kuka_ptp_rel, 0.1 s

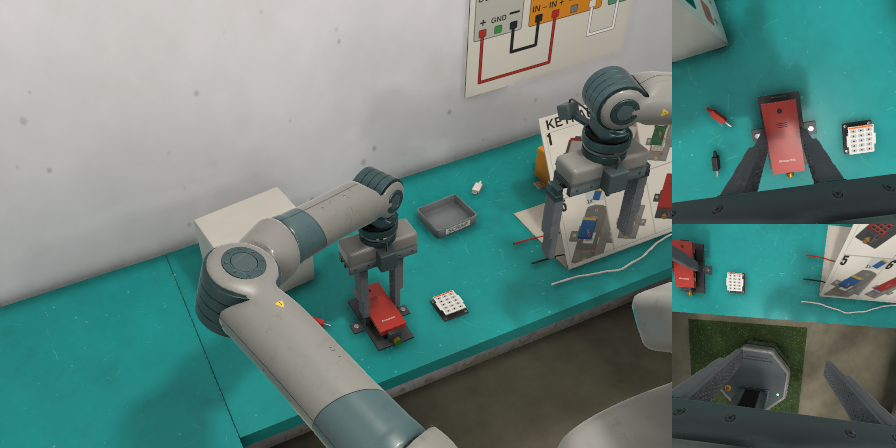R joints 115 39 -88 115 -65 98 -102, 496 -167 235, 0 0 -100, 0 -100 0, 128. L joints 103 26 -109 90 102 -78 64, 657 131 45, 0 0 -100, 7 -100 0, 51. Torso joints 569. Camera -277 481 1097, 73 -22 -65, -33 -94 -6

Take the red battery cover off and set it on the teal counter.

L: PTP_REL {A1 0.52, A2 0.52, A3 0.26, A4 0.11, A5 0.36, A6 -0.59, A7 -0.42}
L: GRIP(40.7)
